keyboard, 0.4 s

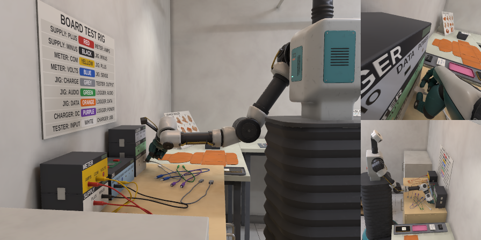R -149 290 1317, -47 88 3, 6 0 100, 6, tips 17 31 107, 19 59 108, 7 45 63, -10 43 56, -22 42 51. Base. Camera 1198, 0 8 100, 100 1 0

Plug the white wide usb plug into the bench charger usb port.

> d17 f8 s3 e4 l2 z5 thumb 1 -1 -1 index -1 3 -1 middle 0 -2 9 ring 0 -3 7 little 1 -3 5
